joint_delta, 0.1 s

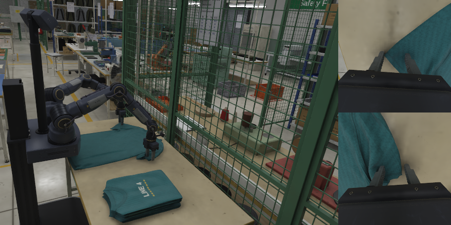R joints -5 67 -32 71 14 43 -30, 576 -287 20, 0 0 -100, 21 -98 0, 48. L joints 38 71 45 67 -72 66 21, 583 321 18, 0 0 -100, 1 -100 0, 50. Torso joints 586. Base. Camera -93 -1622 904, 47 81 -35, 87 -48 8

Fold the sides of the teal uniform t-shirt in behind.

R502503501498500498500500 L501502498500499497500499 B500500500
